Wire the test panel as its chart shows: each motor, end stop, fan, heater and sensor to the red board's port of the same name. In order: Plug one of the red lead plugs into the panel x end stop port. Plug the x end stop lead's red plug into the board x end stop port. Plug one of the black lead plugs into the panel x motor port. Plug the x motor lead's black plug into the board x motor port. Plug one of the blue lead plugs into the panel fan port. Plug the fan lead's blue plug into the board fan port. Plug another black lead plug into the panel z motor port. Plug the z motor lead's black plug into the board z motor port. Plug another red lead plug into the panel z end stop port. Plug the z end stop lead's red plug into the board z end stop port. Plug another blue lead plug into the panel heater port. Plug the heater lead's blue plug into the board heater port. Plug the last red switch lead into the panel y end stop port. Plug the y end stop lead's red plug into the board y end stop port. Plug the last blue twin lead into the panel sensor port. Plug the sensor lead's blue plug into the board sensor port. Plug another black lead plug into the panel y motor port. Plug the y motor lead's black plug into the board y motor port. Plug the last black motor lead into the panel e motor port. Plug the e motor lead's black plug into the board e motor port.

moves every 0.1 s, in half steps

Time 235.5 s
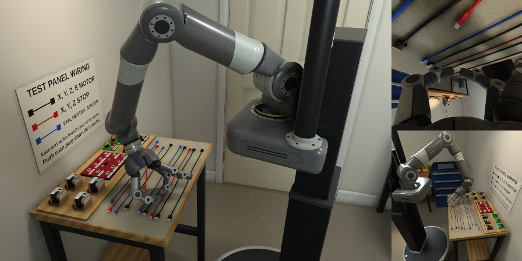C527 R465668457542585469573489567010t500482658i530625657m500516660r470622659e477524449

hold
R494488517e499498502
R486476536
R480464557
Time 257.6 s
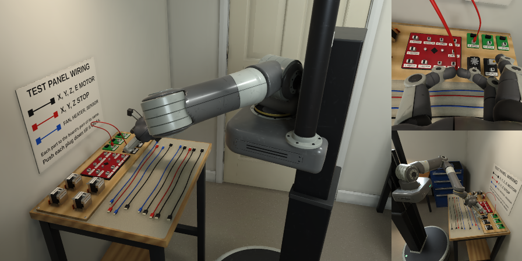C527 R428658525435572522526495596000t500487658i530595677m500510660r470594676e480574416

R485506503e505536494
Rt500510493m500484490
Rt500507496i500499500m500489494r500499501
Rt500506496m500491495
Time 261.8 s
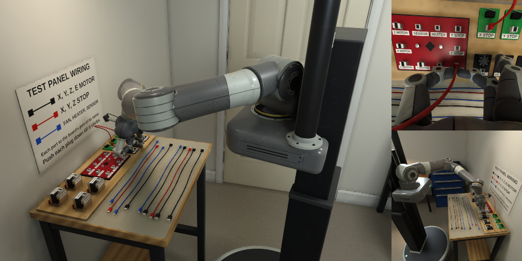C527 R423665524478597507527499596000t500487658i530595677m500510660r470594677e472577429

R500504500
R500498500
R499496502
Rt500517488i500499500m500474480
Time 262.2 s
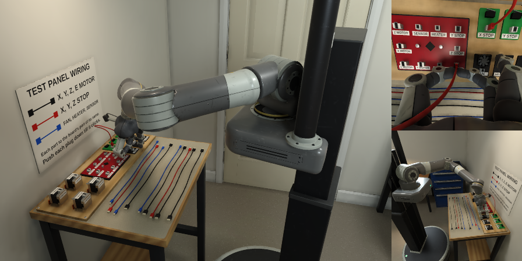C527 R423665524478597507527499596000t500487658i530595677m500510660r470594677e472576429

Rt500514491i500497501m500478485r500497501
Rt500512492m500481487
R500498500t500510494i500499500m500484490r500499500
R500500500t500504498i500501500m500494497r500501500
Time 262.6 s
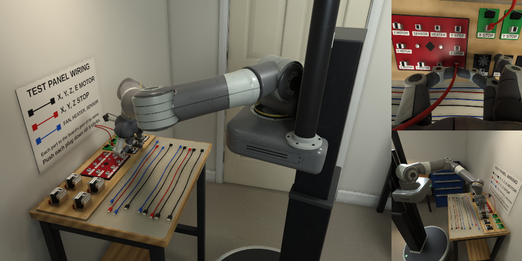C527 R423665524478597507527499596000t500487659i530592677m500509661r470592677e472576429

Rt500499500m500501500r500502499
Rt500498500m500502500
Rt500496500m500504500
R503496499t500495500m500505500
R508490497498500499500i500515492m500505500r500514493
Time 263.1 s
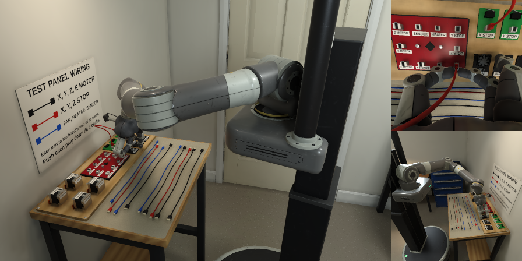C527 R423665524478597507527499596004t500485659i530594677m500512661r470594676e472576429

R513482497489500503500i500521488r500517491
R516476499478500507500i500521487r500520488
R517464502470500507500t500500499i500515489r500518488
R516454504464500509500i500511491r500513490
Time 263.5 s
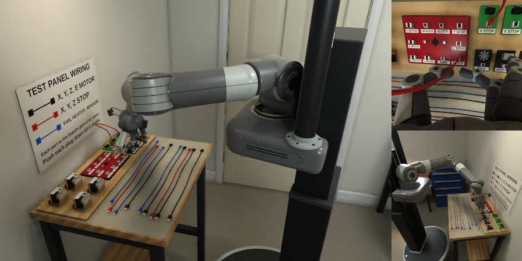C527 R426659524474596493527514595011t500482658i530616664m500516661r470616664e469566436

R515444506463500510500i500508493r500508493
R512438511463500510500i500505496r500503497
R511428514462498508500
R508418515465498507500i500501499e501422595
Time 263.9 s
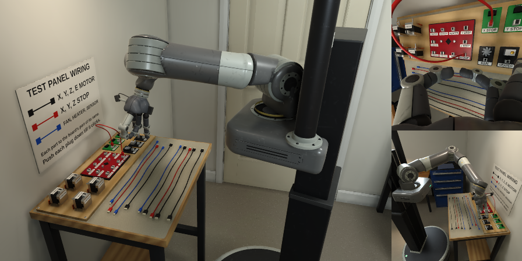C527 R429646525467589468525541588011t500482658i530624657m500516661r470620661e466548456

R504406509479500505500e513428554
R503402499493502501500r500505496e521434511
R506416480496514494500e526446471
R509442464497526487500e529458443
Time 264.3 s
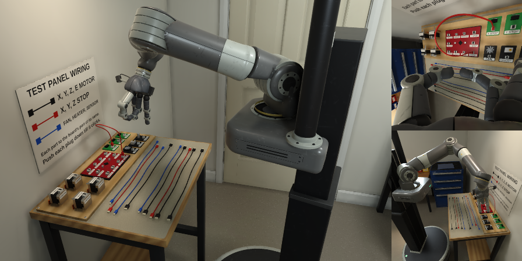C527 R430626524465585462529549582011t500482658i530624657m500516661r470624658e470533459

R516472447499532484500r500501499
R518492435500532482500
R521502430499532484500
R520504431499532484500
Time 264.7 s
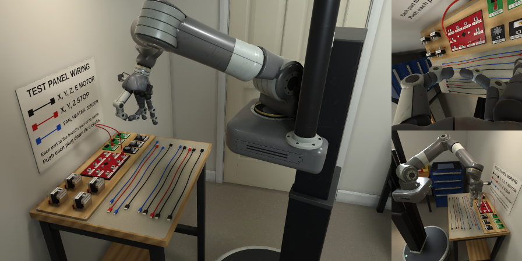C527 R434622511467589470554544572011t500482658i530624657m500516661r470625657e478529441

R521506432500534482500
R520508431500534482500
R518508430499532484500e549506422
R518510430499532484500
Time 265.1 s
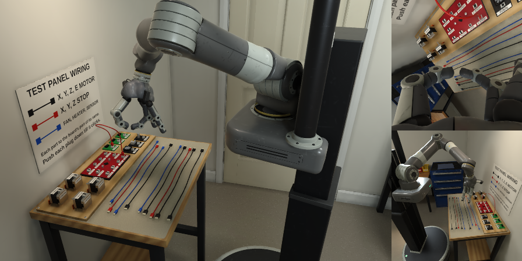C527 R438624496472593478576536554011t500482658i530624657m500516661r470625657e488529423

R515518436501532485500
R511530438501532485500
R504542444500532482500
R500548448500532482500
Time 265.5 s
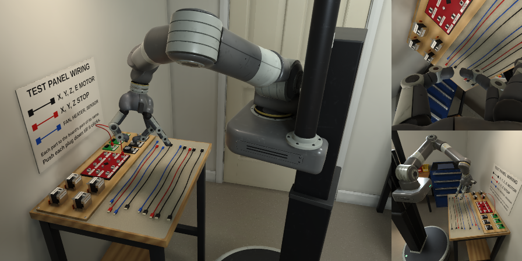C527 R441629484477596484589527536011t500482658i530624657m500516661r470625657e497532410

R498550452499532484500
R498550452499534484500e516526470
R497552453499534484500e512528472
R498552452501532485500e510524480
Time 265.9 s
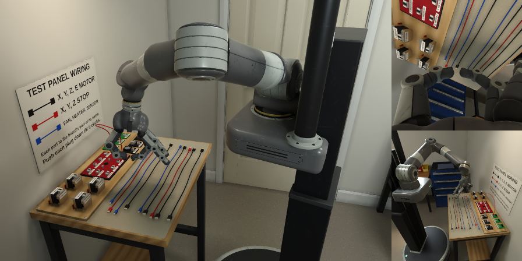C527 R440642472488599488599513508011t500482658i530624657m500516661r470625657e500537404

R497552453501532485500e506524485
R499552454499534484500e502524488
R497552453499534484500e497524492
R497552453498530486500e496524494
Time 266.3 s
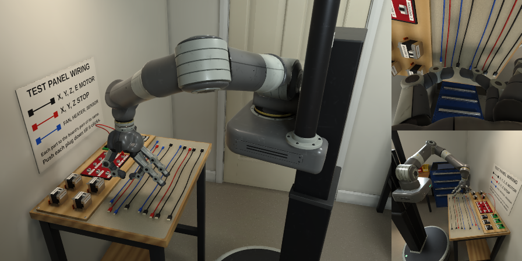C527 R440654462497600491598501482011t500482658i530624657m500516661r470625657e501543401

R498548456500520491500
R500544460
R500532469
R500520482500500500500
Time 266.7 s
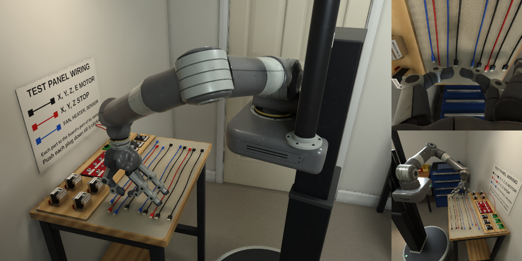C527 R439663453501600491596497473011t500482658i530624657m500516661r470625657e502547399

R501508494
R501502498
hold
hold
